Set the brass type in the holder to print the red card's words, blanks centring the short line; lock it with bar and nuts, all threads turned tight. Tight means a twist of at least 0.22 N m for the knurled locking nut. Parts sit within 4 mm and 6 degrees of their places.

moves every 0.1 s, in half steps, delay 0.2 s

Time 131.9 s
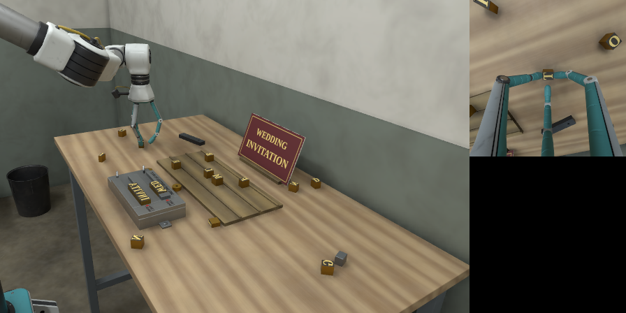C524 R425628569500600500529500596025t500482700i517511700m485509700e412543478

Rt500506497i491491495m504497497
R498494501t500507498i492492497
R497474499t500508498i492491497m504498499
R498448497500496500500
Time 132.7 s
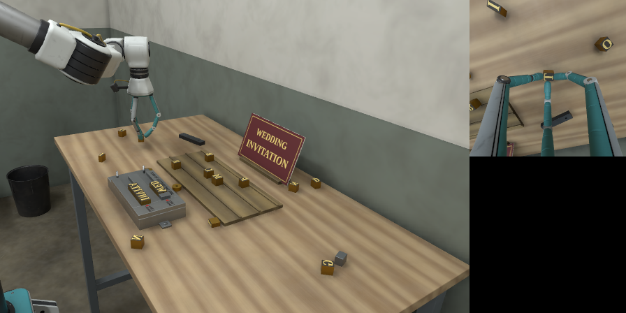C524 R425620568501600501523499597017t500483699i515511699m493504696e414542477

R512462336499398491500
R513482323499394491500
R512492317496394490500
R513496319496394490500
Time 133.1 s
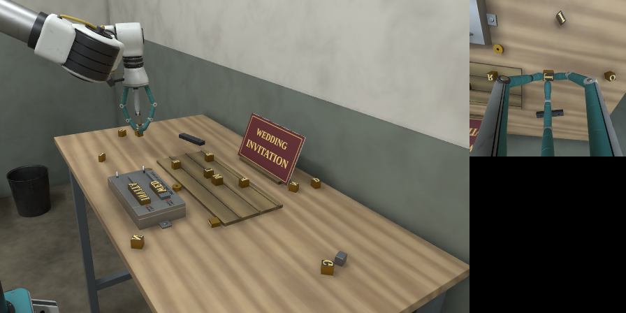C524 R428610548505600503474498597017t500483699i515511699m493504696e425536457

R513498319495394489500
R511498320494394490500
R511498320492396488500
R512500324491398486500i493489497e466432327
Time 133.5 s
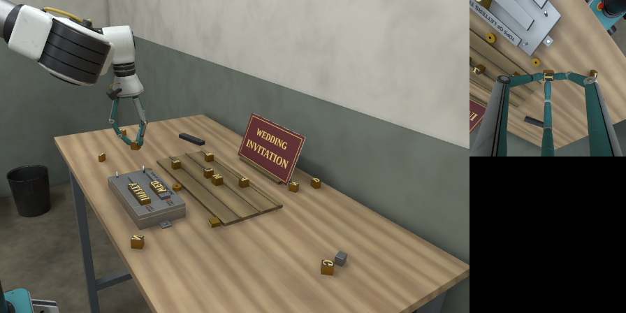C524 R431610519508600506425503566017t500483699i515511699m493504696e429530428

R511504339491406486500
R510508359492418488500
R506516394493438493500
R503522427494458494500
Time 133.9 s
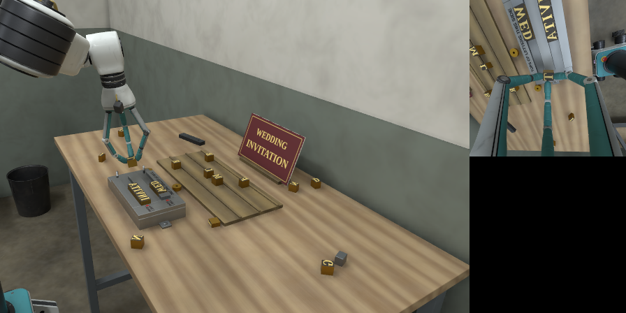C524 R433610491512599507402511518017t500483699i516511699m493504696e425520400

R501520461496476498500
hold
R498502497
hold
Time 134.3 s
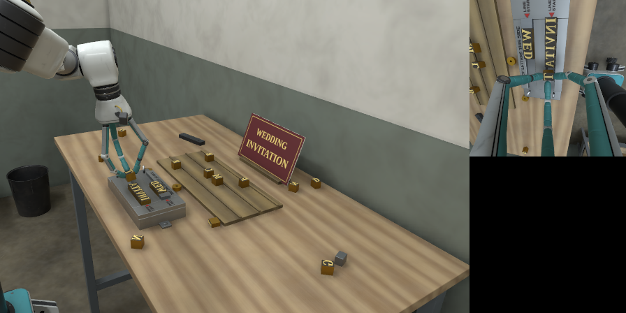C524 R434614479513599508401514494017t500483699i516511699m493504696e419516387

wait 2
R497502502499502498500
R498508504497504499500
R498514504
R497516502
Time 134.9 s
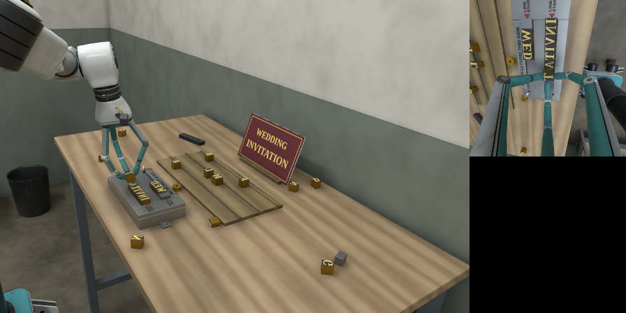C524 R434614479513599508401514493017t500483699i516511699m493504696e419516387

R497514499
R497510499
R494506499
R492502498
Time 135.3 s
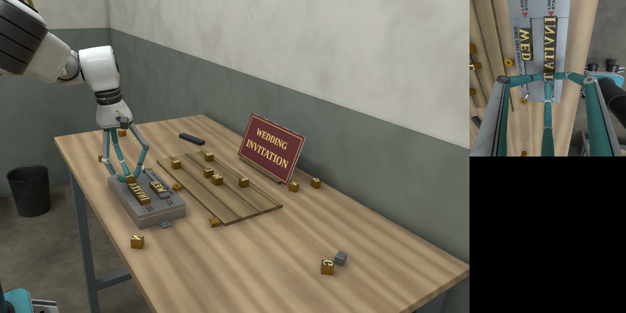C524 R434617479513599506401513494017t500483699i516511699m493504696e419517388

R493502497
R497504499498500504500
R504506502493500511500i493489497
R509508506487500520500
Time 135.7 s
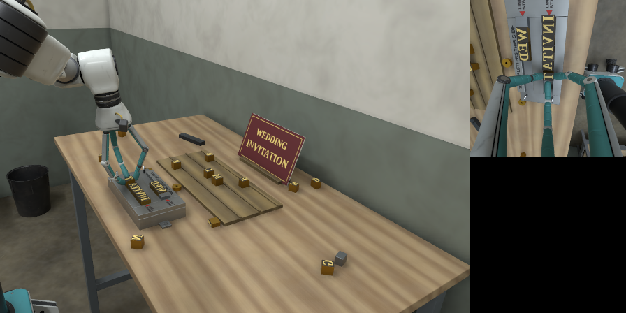C524 R434618479513599506401513494017t500483699i516511699m493504696e419518388

R510508505485500521500
R508506505487500517500
hold
R501498502496500505500
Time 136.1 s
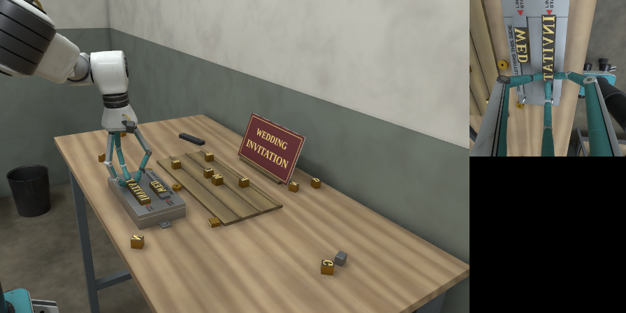C524 R435620479505600501400505494017t500483699i516511699m493504696e422518392

R500498500
hold
hold
Rt500505499i495491498
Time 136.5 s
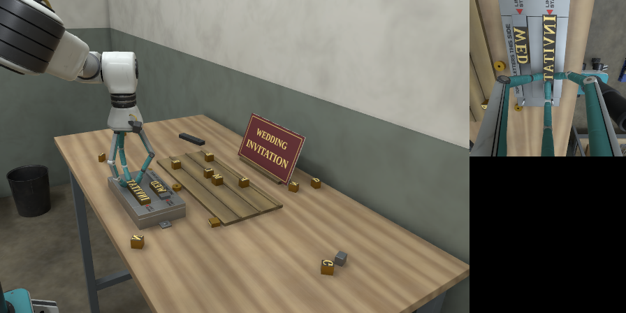C524 R435620479500600498400500494017t500483699i516511699m493504696e423518395

R497500499t500502499i498497499
Rt500499500i501500500m499500500
R497498499t500498500i501500500m499501500
R497496499t500498500i502500500m498501500
R497494499t500497500i503501500m497502500
R498488501t500497500i504501500m497502500
R495480503m496502501
R486470516i500499500m493504502
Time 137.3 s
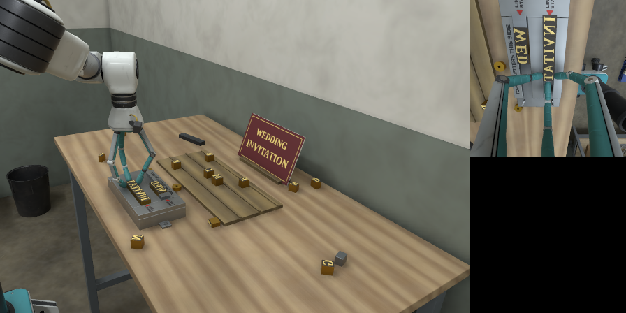C524 R435620479500600498400500494022t500480699i518512700m491505696e423518395

R474462533500498500500t500498500i500499500m492505502
R454464565500486500500
R434472594500470500500m496502501e529512572
R416484622501456502500m498501501e535522603
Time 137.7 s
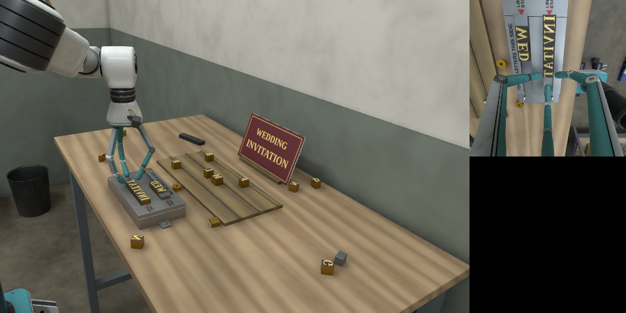C524 R434617480500600498400500494030t500478699i520513700m484509698e423517395

R405490638501446502500
R398494645503442501500i500499500
R395496647502440499500
R395500647502440499500
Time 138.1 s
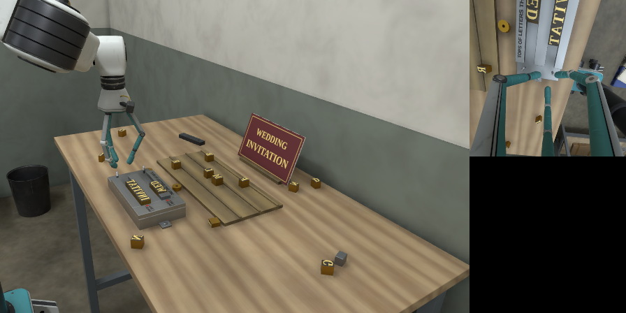C524 R423614497500600498403500474034t500476699i520512700m480511699e429520410

R398504645502442499500
R408518632503446501500
R422532609503454501500
R444544576503466501500
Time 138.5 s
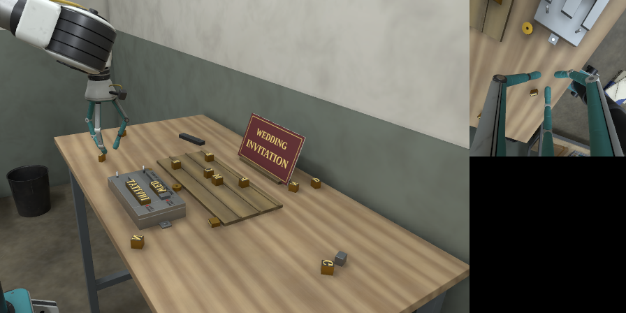C524 R407614521501600499417500444034t500476699i520511700m480511699e431526435

R465546546503476501500
R482536523
hold
hold
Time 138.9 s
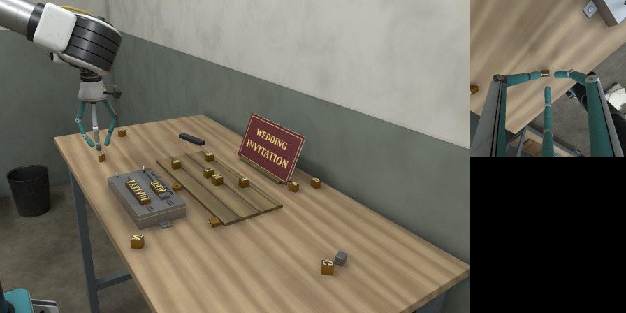C524 R397620536500600500431500428034t500476699i520511700m480511699e428531451

hold
R497498499
hold
hold
hold
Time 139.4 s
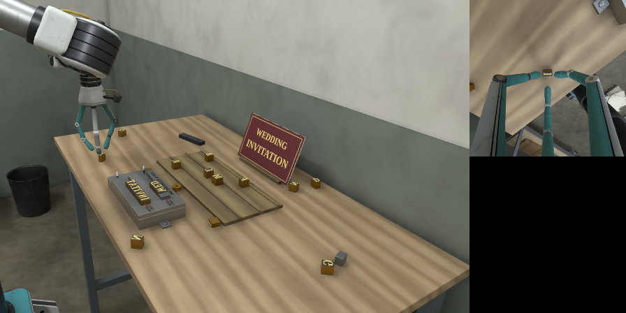C524 R396622537500600500433500426034t500476699i520511700m480511699e427532452

R497498499
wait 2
R498508501499498498500
R499518503
R499526503
R498528501
R497522502
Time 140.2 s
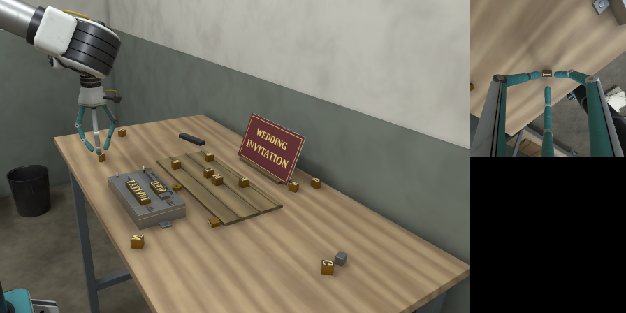C524 R396623537501600500433501425034t500476699i520511700m480511699e427532453

R497516502t500502500i497499500m502499500
Rt500508500i493496500m507496500
Rt500511500i490494500m510494500
Rt500507500i495497500m509495500
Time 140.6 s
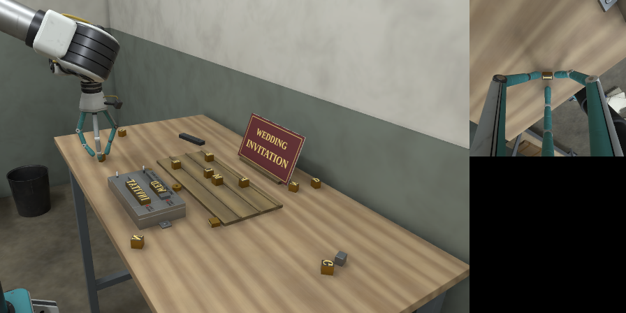C524 R396628537501600500434500425033t500477699i520511699m480511699e426534453

Rt500502498i495496497m502499498
Rt500505497i490492495m503498497
R497496499i491492495
R497476499t500509498i491491497m505497499
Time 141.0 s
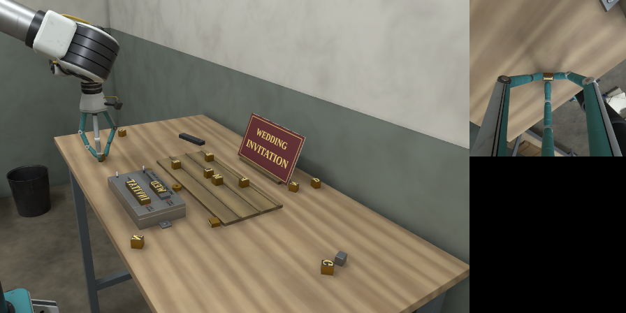C524 R396628537501600500434501425020t500482700i516511700m490506699e426535453

R499452498i493490497e514472496
R505424490502510499500
R514408474502522496500
R535412440504536495500i494488497
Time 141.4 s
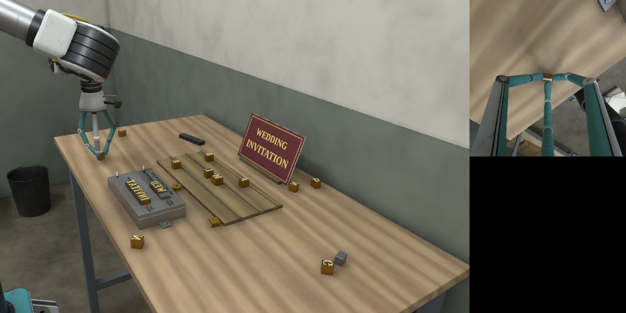C524 R396626537501600500434501425016t500482699i513511699m493504697e427533453

R557428407505544492500
R572456378505548492500
R582476365505550492500
R585490361507550493500
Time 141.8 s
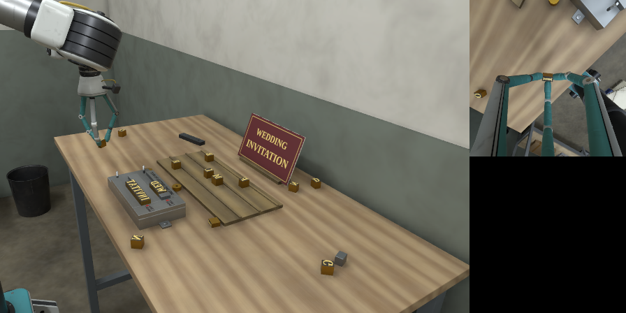C524 R401613530503600502423504436016t500482699i514510699m494504697e430527443

R585494361507552493500
R582496365510550494500i493488497m500500499
R580498369508548495500
R571504381508544495500
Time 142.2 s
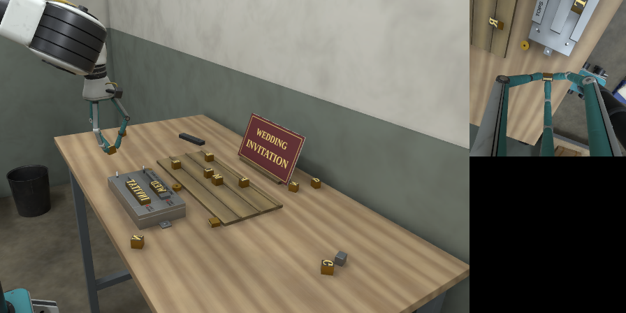C524 R415610508508600505409509460016t500482699i514510699m494504697e430523417

R563508398506538494500
R544518424504528495500
R532522449502518496500
R515518471
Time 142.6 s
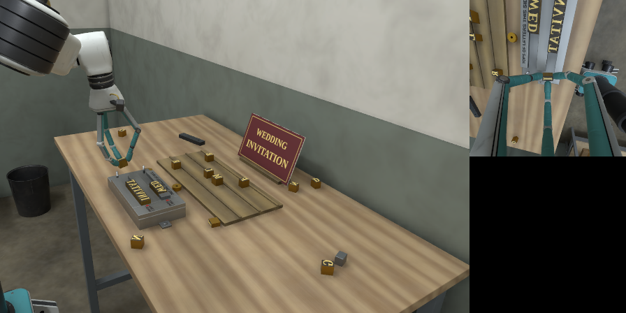C524 R428610488512599507402513485016t500482699i516510700m494504696e423518395

hold
R501502497
hold
hold
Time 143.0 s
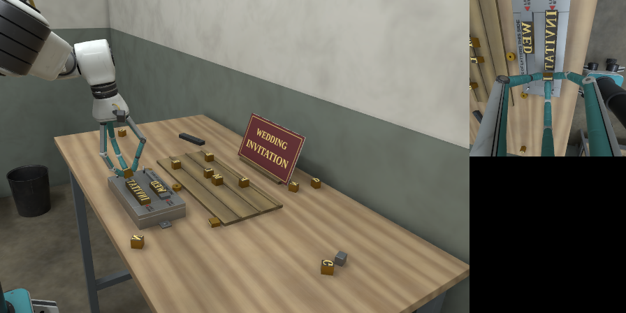C524 R432613482514599507401514493016t500482699i516510700m494504696e420517389

hold
R497504499502502503500
R497510499503504505500e497492492
R499516498
R498518501
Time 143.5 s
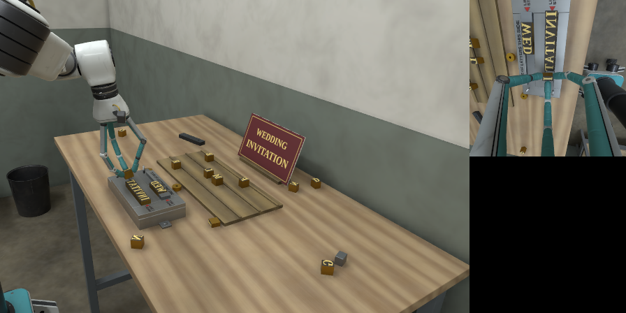C524 R433614482513599507401514493016t500482699i516510700m494504696e420517389

R498514501
R497510502
R494506499
R492504498
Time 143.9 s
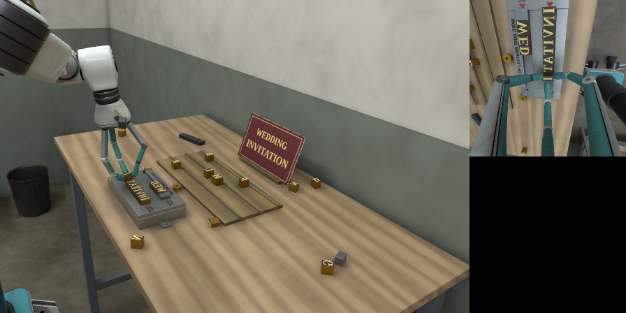C524 R433617482512599508401512495016t500482699i516510700m494504696e420517389

R493504497501500502500
R497504499498500504500
R504506502493500511500
R508508505487500520500
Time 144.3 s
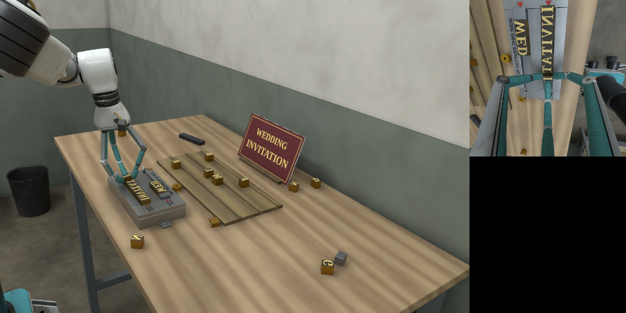C524 R432618481512599508401512495016t500482699i516510700m494504696e420518389

R510508505485500521500
R509506504487500517500
R504502502493500511500
hold
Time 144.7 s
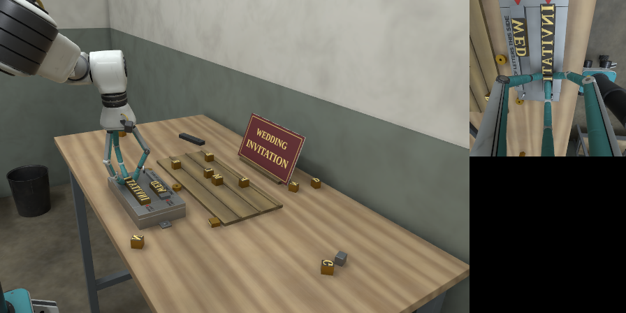C524 R433620481503600503400504494016t500482699i516509700m494504696e422518393

hold
hold
hold
R497500499t500504499i495494498
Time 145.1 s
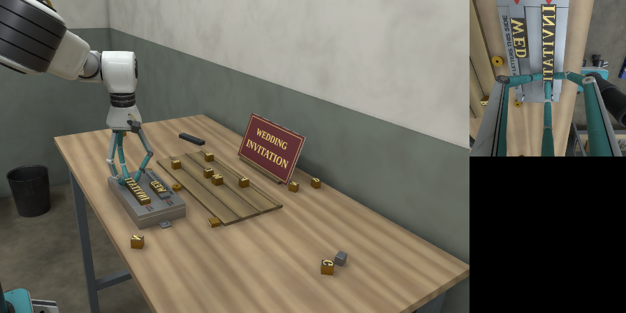C524 R433620481498600500400498494016t500482699i515510700m494504696e423518395

Rt500499500i499500500
Ri501500500m499501500
Rt500498500i502501500m498501500
R498498501t500498500i503501500m497502500
R498496501t500497500i504501500m497502500
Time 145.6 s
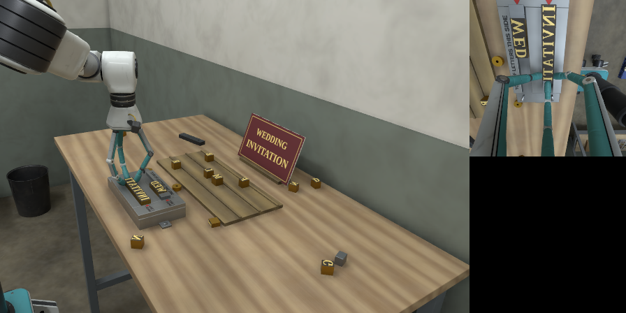C524 R433620481498600500400498494018t500480700i515510700m494504696e423518395

R498488501t500496500i504502500m497501500
R497480502i504501500
R491468515t500501500i501500500m495503501
R485462536t500501500i501500500m492505502
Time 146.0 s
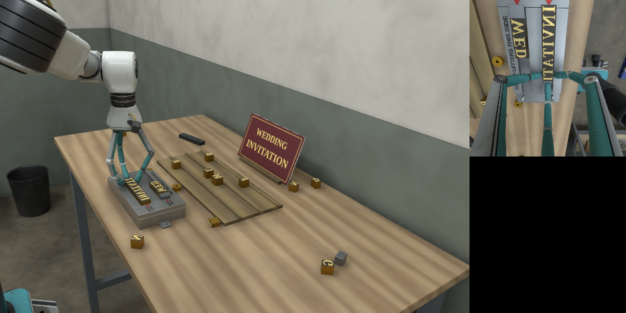C524 R433620481498600500400498494025t500477699i519512700m490506696e423518395

R476466567500494500500m492505503
R465472598499488498500i500499500
R456482628499482498500e536520610
R450488648499480498500i499500500m499501501
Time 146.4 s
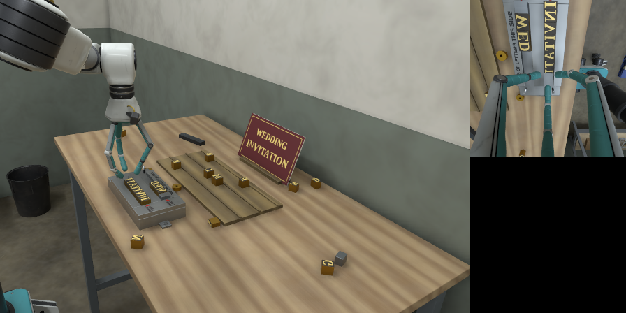C524 R432615485498600500400498494032t500477699i521512700m483510698e425517398

R446494657500478500500m499501500
R445496663502476499500
R443496664502476499500
R443496664502476499500
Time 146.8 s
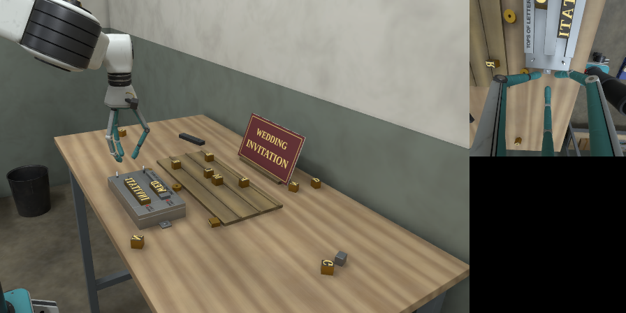C524 R425613507499600500401499484034t500477699i520512700m480512700e430521418

R443496664502476499500
R443496664502476499500
R443496664502476499500e470502659
R443496664502476499500
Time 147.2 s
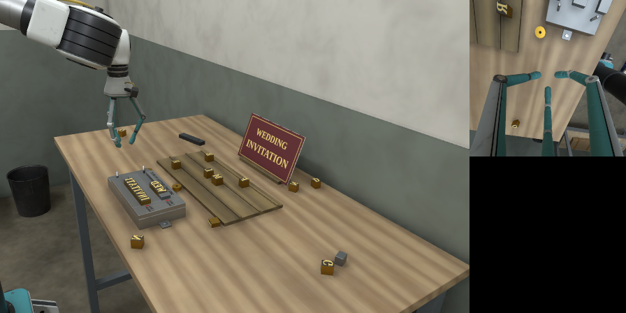C524 R417613533499600500404499471034t500477699i520512700m480512699e431526444

R444498661502476499500
R444498661501474497500
R445500660501476497500
R445506656502476499500
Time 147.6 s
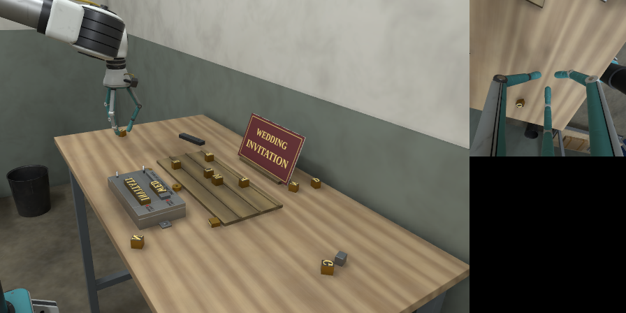C524 R408613559499600500409499458034t500477699i520512700m480512699e425526470

R452518637503480498500
R459530614503482498500
R471542578502486499500
R482544547502490499500
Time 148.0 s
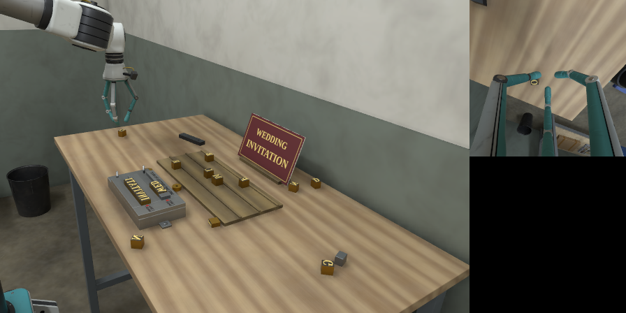C524 R400614584499600499416499446034t500477699i520512700m480512699e411526494

R492534521
hold
hold
R497500499
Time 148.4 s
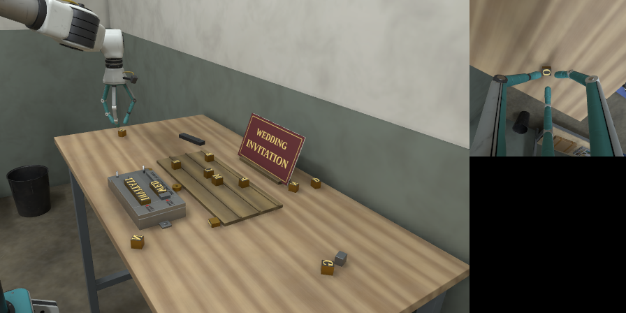C524 R397621594500600500419499441034t500477699i520512700m480512699e401528504

hold
hold
R500508500
R500518500500502500500
R500528500
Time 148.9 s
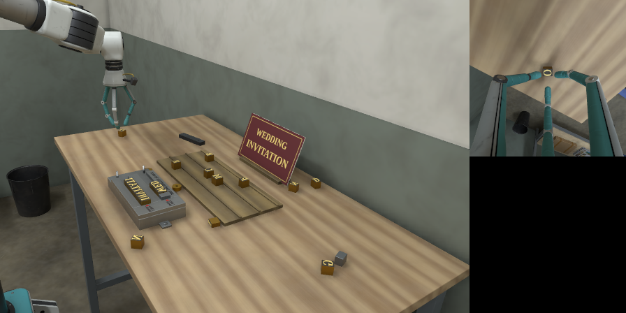C524 R397622595500600500419500441034t500477699i520512700m480512699e400529505

R498528501
R498524501
R497516499t500503500i497498500m502499500
R497508499t500508500i492495500m507496500
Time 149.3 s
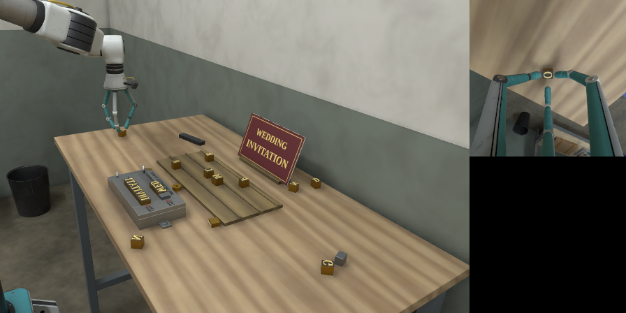C524 R397626595500600500419500441034t500477699i520512700m480512699e398530505

Rt500512500i489493500m510494500
Rt500502500i499499499m510494500
Rt500503498i495495497m501499499
Rt500507497i490491495m503498497
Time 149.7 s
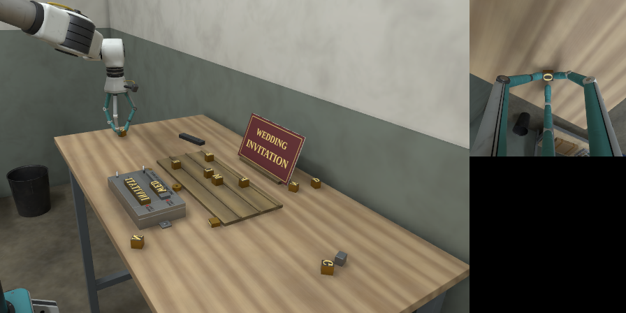C524 R397628595500600500419500442023t500482700i516511701m486508699e397531505

R497496499
R497474499t500509497i490491496m504498498e510484501
R498450497t500509498i491490497e523472492
R503418482501506497500i492489497
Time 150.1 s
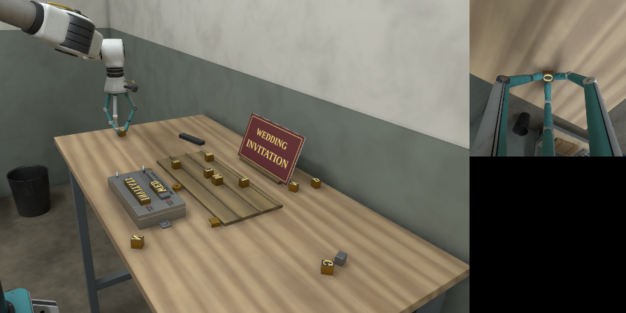C524 R397628595500600500419500442018t500482699i514511699m491505697e397532505

R509404459502512496500
R521410418502518496500
R534432379504520495500
R543460347502522496500i492488496
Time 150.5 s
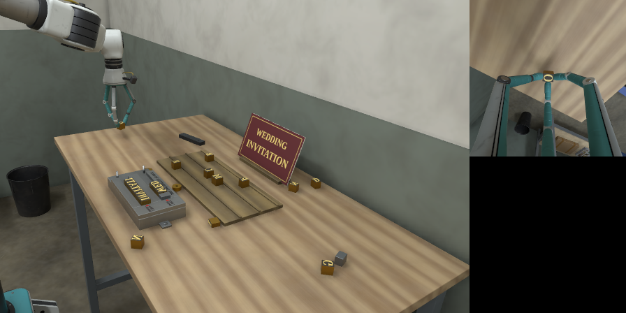C524 R398618593501600501418501443017t500483699i514512700m493504696e404527502

R546480333504522495500e593498344
R544490330502522496500e578498339
R544496330502522496500e564498336
R542498331502524496500e550498333
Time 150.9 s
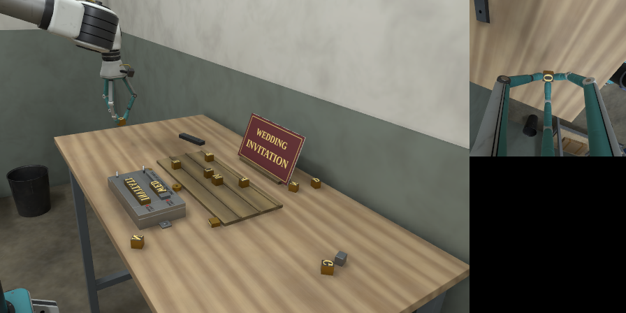C524 R404610572504600503412505454017t500483700i514511700m493504696e421525481

R545500332502524496500i493487496
R545498332504524495500
R545498332504522495500
R545498332504522495500
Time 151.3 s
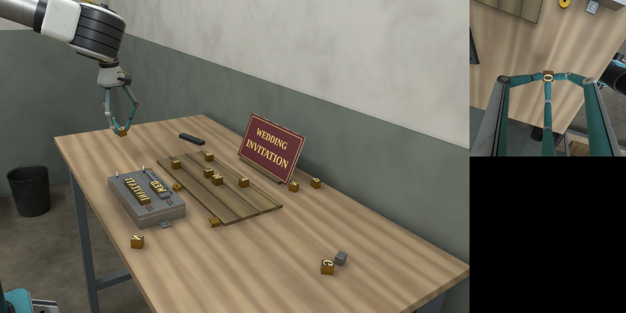C524 R412610545507600505407508465017t500483700i514511700m493504696e430525454

R545498332502522496500
R544498335502524496500
R543500340505522497500
R538504355505520497500
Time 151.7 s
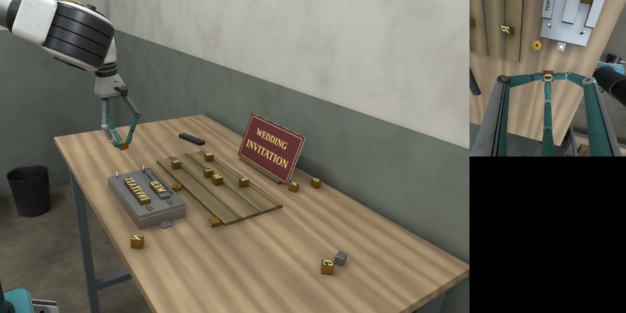C524 R420610518510599507403512477017t500482700i515511700m493504696e431523425

R533508373502518496500
R524516404501514497500
R516522435
R508520464
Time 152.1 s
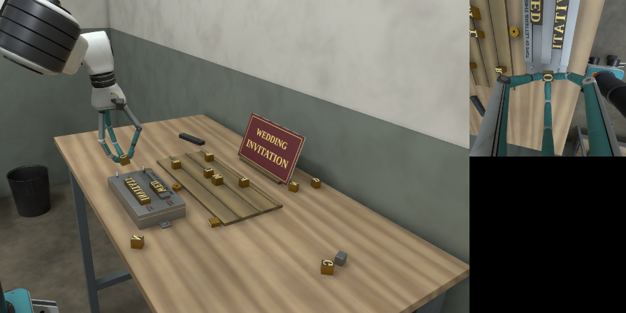C524 R427611494513599508402514489017t500482700i515511700m493504696e425519400

hold
hold
hold
hold
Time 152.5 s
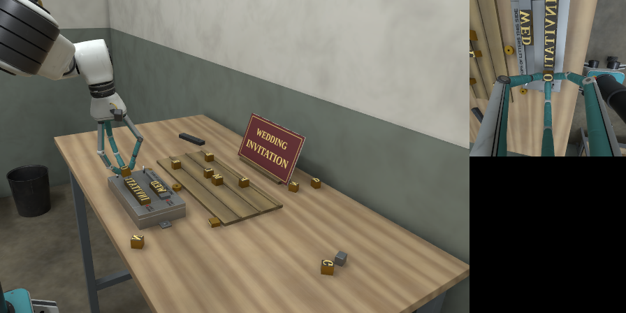C524 R430614485514599508401514493017t500482700i515511700m493504696e422518392

R498502501502500496500
R498508501
R498514501502498496500
R500516500
R498514501
